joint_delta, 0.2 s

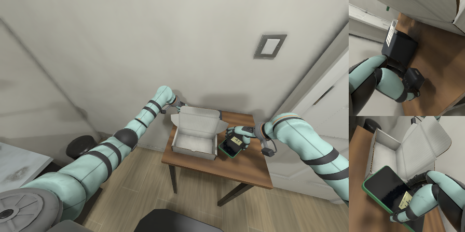R joints 45 47 -30 111 91 -87 23, 488 -136 899, -2 1 -100, 58 81 0, 65, tips 13 2 105, 17 79 106, 3 79 105. L joints 59 20 -12 56 85 -88 -54, 658 129 847, 34 2 -94, -5 100 0, 30, tips 13 -17 104, 17 -59 105, 3 -59 105. Torso joints 226. Base. Camera 153 24 1352, 67 23 -71, 28 -96 -4

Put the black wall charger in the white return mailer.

R527472438580381450772485t502533496i499476499m500488499 L500500500501500500501485t503469489i499522493m500513496 B500500500
